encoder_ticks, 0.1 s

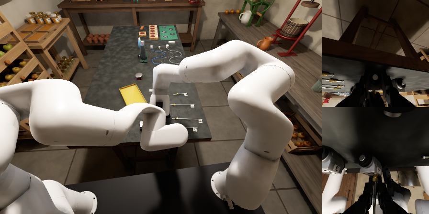R joints 40 17 -12 110 28 90 28, 347 -49 66, -67 13 -73, -18 -98 -1, 10. L joints 50 5 19 132 -44 50 -65, 305 -54 30, 48 13 -86, -26 97 1, 26. Camera -27 -10 661, 63 -8 -77, -13 -99 0
2503,2240,1910,3298,2369,3076,2368,10,2618,2106,2264,3546,1552,2612,1306,26

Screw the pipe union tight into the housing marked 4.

2486,2140,1881,3447,2480,2952,2495,0,2617,2106,2263,3547,1553,2610,1308,0
